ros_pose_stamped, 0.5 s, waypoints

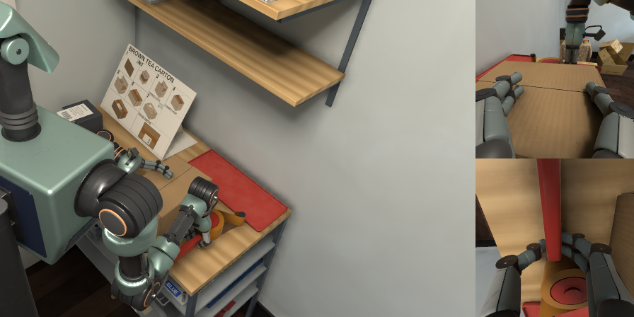R 405 -238 34, 0 0 -100, 27 96 0, 17, tips 0 -18 145, 12 16 146, -12 15 147. L 467 -44 119, 1 -96 -28, -100 2 -9, 100, tips 0 59 146, 12 -58 147, -12 -58 147. Base. Camera -374 -582 1178, 71 24 -67, 45 -88 16
right_pose: {position: {x: 0.4046, y: -0.2380, z: 0.0336}, orientation: {x: 0.134, y: 0.991, z: 0.000, w: 0.000}}
right_gripper: {position: 0.0169}
right_thumb: {thumb_x: 0.0000, thumb_y: -0.0184, thumb_z: 0.1455}
right_index: {index_x: 0.0115, index_y: 0.0156, index_z: 0.1462}
right_middle: {middle_x: -0.0115, middle_y: 0.0154, middle_z: 0.1468}
left_pose: {position: {x: 0.4675, y: -0.0438, z: 0.1193}, orientation: {x: 0.541, y: -0.588, z: 0.446, w: 0.404}}
left_gripper: {position: 0.0995}
left_thumb: {thumb_x: 0.0000, thumb_y: 0.0588, thumb_z: 0.1458}
left_index: {index_x: 0.0115, index_y: -0.0579, index_z: 0.1465}
left_middle: {middle_x: -0.0115, middle_y: -0.0578, middle_z: 0.1475}
base: {forward: 0.0000, left: 0.0000, turn_left: 0.000}

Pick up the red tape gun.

right_pose: {position: {x: 0.4065, y: -0.2369, z: 0.0373}, orientation: {x: 0.143, y: 0.990, z: 0.015, w: -0.006}}
right_gripper: {position: 0.0009}
right_thumb: {thumb_x: 0.0000, thumb_y: 0.0150, thumb_z: 0.1263}
right_index: {index_x: 0.0115, index_y: -0.0091, index_z: 0.1345}
right_middle: {middle_x: -0.0115, middle_y: -0.0112, middle_z: 0.1337}
left_pose: {position: {x: 0.4650, y: -0.0430, z: 0.1108}, orientation: {x: 0.541, y: -0.594, z: 0.443, w: 0.398}}
left_gripper: {position: 0.1095}
left_thumb: {thumb_x: 0.0000, thumb_y: 0.0678, thumb_z: 0.1438}
left_index: {index_x: 0.0115, index_y: -0.0579, index_z: 0.1467}
left_middle: {middle_x: -0.0115, middle_y: -0.0598, middle_z: 0.1464}
base: {forward: 0.0000, left: 0.0001, turn_left: 0.000}
